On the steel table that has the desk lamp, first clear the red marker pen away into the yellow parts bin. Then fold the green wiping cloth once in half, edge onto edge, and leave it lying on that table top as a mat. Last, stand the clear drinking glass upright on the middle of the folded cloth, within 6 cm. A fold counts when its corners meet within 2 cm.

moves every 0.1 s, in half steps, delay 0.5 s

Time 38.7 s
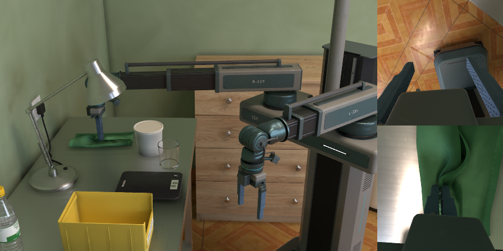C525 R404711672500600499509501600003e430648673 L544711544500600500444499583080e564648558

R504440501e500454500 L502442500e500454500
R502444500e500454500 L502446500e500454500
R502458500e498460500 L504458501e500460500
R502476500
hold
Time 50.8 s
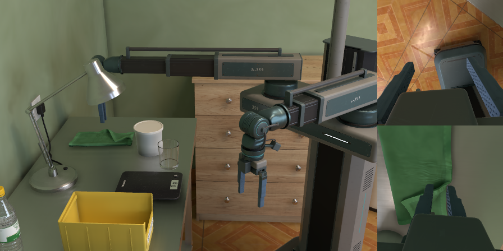C525 R404700692500600500509500600020e430637690 L544700544500600500444500583080e564637558

R534496460495530503504
R537496456495534503500
R539496456494534501506
R537496456494534501500
R536496458494532501500
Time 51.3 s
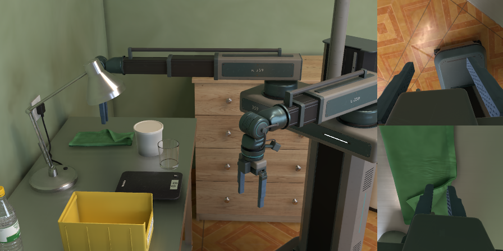C525 R407700689500600498517502598020e432637689 L544700544500600500444500583080e564637558

R529496465496526501500
R521496475496520501500
R512496488
hold
R502498498500500500500
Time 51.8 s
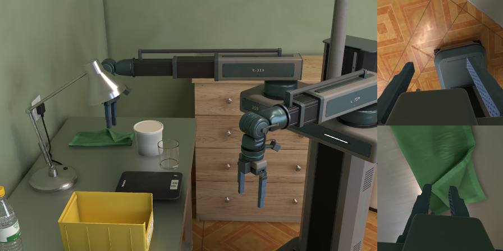C525 R416700678497600494546507589026e443637681 L544700544500600500444500583080e564637558

R502498500
hold
R504508501e502510500 L504508501e500510500
R502524500e502528500 L502526500e500528500
R502540500e500540500 L502540500e500540500
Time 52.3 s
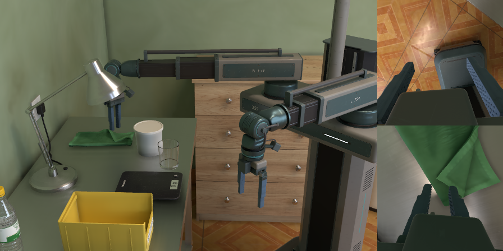C525 R419700673495600492556509582026e448637678 L544700544500600500444500583080e564637558

R502544500e500546500 L502544500e500546500
R502538500e502542500 L502538500e500542500
R502524500e500526500 L502524500e500526500
hold
R504496501
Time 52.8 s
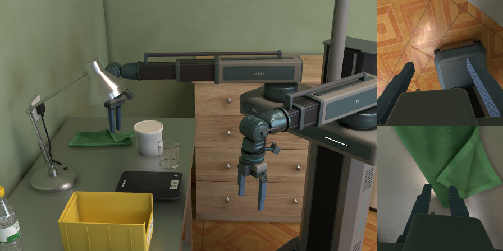C525 R419703673495600492556509582026e448640678 L544704544500600500444499583080e565640558

hold
hold
hold
hold
R502498500 L502498500
